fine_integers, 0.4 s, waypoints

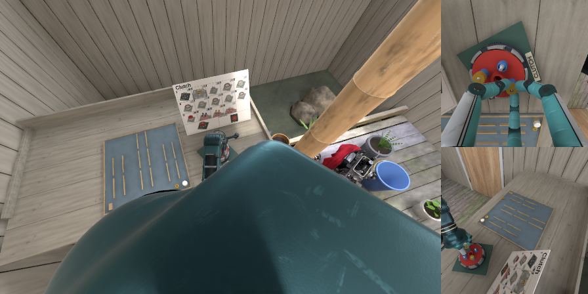R 305 -341 97, 0 0 -100, -43 90 0, 15, tips 0 -17 152, 9 5 150, -17 10 152. Base. Head -53 63. Camera 68 -50 885, 28 -36 -89, -79 -61 0
30500,-34061,9731,6856,-30639,33,1456,0,-1717,15236,897,518,15039,-1665,961,15233,0,0,0,-9180,10966

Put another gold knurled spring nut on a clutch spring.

30585,-33932,9615,2886,-31277,26,1,-100,-833,14829,318,230,14752,-665,61,14634,2,0,-3,-9157,10966
